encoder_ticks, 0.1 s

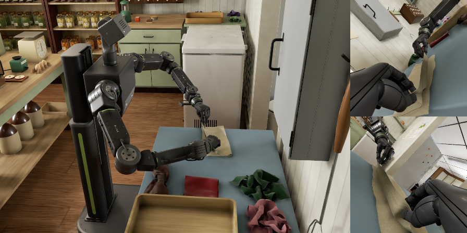R joints 39 50 -51 92 118 -38 -66, 540 -131 793, 22 48 -85, 34 78 53, 0, tips 13 37 103, 19 47 106, 5 46 104, -8 36 47, -18 35 43. L joints 68 61 -98 111 -19 3 86, 488 107 793, 28 -45 -85, -44 73 -53, 0, tips 14 -36 103, 20 -46 105, 5 -45 104, -9 -36 47, -18 -35 42. Torso joints 617. Base. Camera 561 -1469 1675, -13 87 -47, 99 13 -3
2488,2614,1470,3100,3386,1619,1301,0,13,37,103,19,47,106,5,46,104,-8,36,47,-18,35,43,2824,2745,928,3314,1835,2087,3028,0,14,-36,103,20,-46,105,5,-45,104,-9,-36,47,-18,-35,42,617,0,0,2048

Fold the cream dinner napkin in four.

2483,2614,1474,3097,3391,1615,1292,0,14,42,101,18,43,103,4,43,103,-9,37,47,-18,35,43,2813,2745,935,3313,1833,2088,3024,0,13,-42,101,19,-41,103,5,-42,103,-9,-36,47,-18,-35,43,617,0,0,2048
